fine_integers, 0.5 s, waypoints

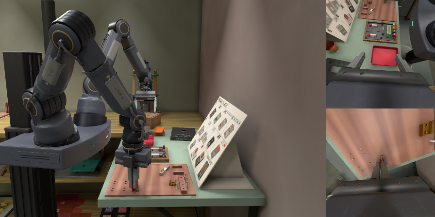R 386 -234 24, 0 0 -100, 99 -13 0, 4. L 296 316 159, 14 -69 -71, -98 -20 0, 90. Base. Camera 616 -1023 443, -16 97 -19, 99 17 1
38555,-23427,2367,-23585,-20710,51,380,29574,31620,15948,19572,-15989,8124,9000,0,0,0

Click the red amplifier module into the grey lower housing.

38279,-21743,7171,-23416,-20978,-6,0,29564,31618,15949,19568,-15984,8129,9000,-7,-4,-1
